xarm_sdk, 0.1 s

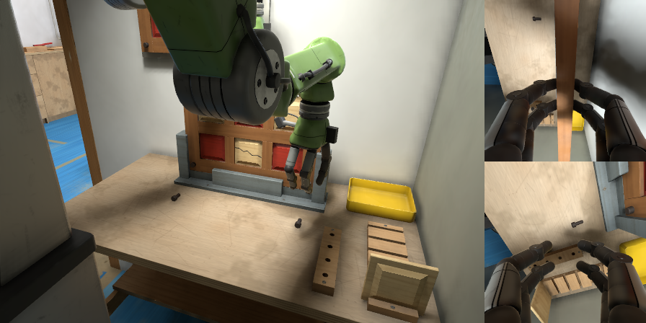R 400 -260 150, 0 0 -100, 95 -32 0, 36, tips 18 -26 146, 18 26 146, -18 25 146, -18 -25 146. L 571 -66 337, 0 0 -100, 100 -1 0, 15, tips 18 15 146, 18 -16 146, -18 -15 146, -18 16 146. Base. Camera -221 -331 470, 86 31 -41, 34 -94 1
right.set_servo_cartesian([400.2, -259.6, 150.2, -179.9, 0.1, 71.5])
right.set_gripper_position(245)
right.move_thumb(18.4, -26.2, 146.3)
right.move_index(18.4, 26.1, 146.1)
right.move_middle(-18.4, 25.1, 146.2)
right.move_ring(-18.4, -25.0, 145.9)
left.set_servo_cartesian([570.8, -66.2, 337.2, -179.9, 0.0, 89.5])
left.set_gripper_position(102)
left.move_thumb(18.5, 15.2, 146.2)
left.move_index(18.4, -15.9, 145.6)
left.move_middle(-18.4, -15.5, 145.7)
left.move_ring(-18.4, 15.7, 145.5)
base.move(0.0, 0.0, 0.0)

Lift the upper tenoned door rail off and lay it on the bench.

right.set_servo_cartesian([400.0, -259.6, 150.3, -179.9, 0.1, 71.5])
right.set_gripper_position(182)
right.move_thumb(18.4, -20.2, 145.3)
right.move_index(18.4, 18.1, 144.1)
right.move_middle(-18.4, 17.1, 144.3)
right.move_ring(-18.4, -17.0, 143.9)
left.set_servo_cartesian([571.1, -66.3, 364.3, -179.8, -0.1, 89.5])
left.set_gripper_position(0)
left.move_thumb(18.4, -14.6, 129.5)
left.move_index(18.4, 24.3, 121.1)
left.move_middle(-18.4, 24.7, 120.9)
left.move_ring(-18.4, -22.5, 121.3)
base.move(-0.2, 0.0, 0.0)
